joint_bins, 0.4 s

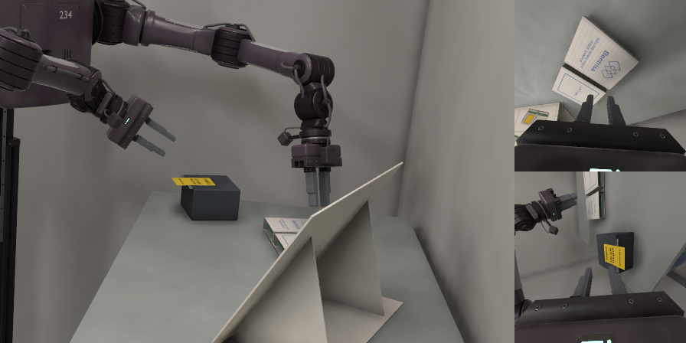R joints 86 15 -109 129 -20 -58 21, 332 174 162, 51 69 -51, -29 -42 -86, 30. L joints 81 42 -81 59 -69 -3 94, 674 300 97, 31 -16 -94, 20 97 -10, 25. Torso joints 725. Base. Camera 1595 -1218 617, -56 78 -26, 79 60 10

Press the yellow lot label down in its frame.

128 127 128 128 127 127 128 69 128 129 128 129 128 128 128 58 128 125 131 125
